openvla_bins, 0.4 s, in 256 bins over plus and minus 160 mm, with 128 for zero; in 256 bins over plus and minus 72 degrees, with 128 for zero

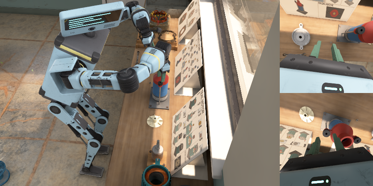R 125 -92 1740, 0 72 69, -36 -65 67, 42. L 87 -276 1944, 34 74 58, -24 66 -71, 35. Base. Camera 1360, 0 -73 -68

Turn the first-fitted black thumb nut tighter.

127 140 139 128 128 128 97 128 128 128 128 128 128 82 128 128 128
